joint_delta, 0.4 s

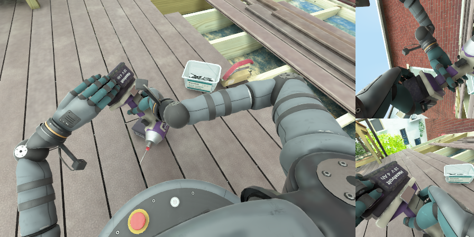R joints 66 46 -91 123 9 -67 150, 484 -46 221, 41 66 -63, 81 -59 -9, 29, tips 22 15 126, 21 61 124, 5 57 117, -14 57 116, -32 60 112. L joints 16 14 -6 97 110 -59 -122, 485 18 313, 72 -67 -18, 41 62 -66, 67, tips 20 -6 125, 22 -87 125, 5 -90 126, -12 -90 121, -28 -85 109. Torso joints 22. Head -25 56. Camera 117 -28 651, 50 -24 -83, -42 -91 0

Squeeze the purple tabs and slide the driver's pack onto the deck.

R477526483509468513514478t494517498i500490497m500493495r501494496l503493499 L527511511495507502522485t497468495i499517499m500511499r500505500l500500500 T501 E500500
